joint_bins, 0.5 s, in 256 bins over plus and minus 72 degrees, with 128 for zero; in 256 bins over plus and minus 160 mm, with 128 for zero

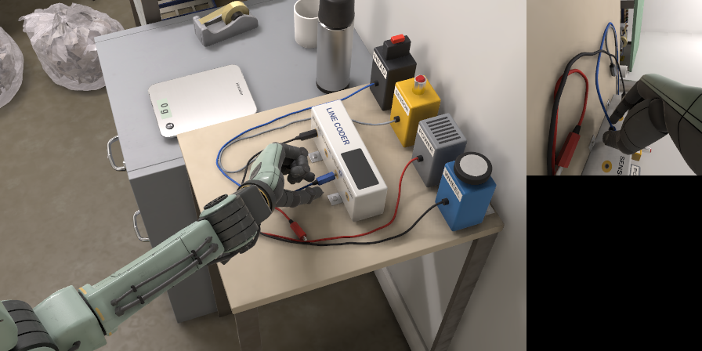R joints -41 -1 88 39 -31 -110, 482 421 41, 76 29 -58, -33 94 3, 5, tips 19 39 149, 21 74 150, 8 52 89, -13 48 80. Torso joints 754. Camera 463 -297 1029, -5 60 -80, 100 3 -4

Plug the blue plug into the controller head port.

128 128 127 128 128 127 0 128 135 128 128 121 128 128 128 128 128 128 128 128
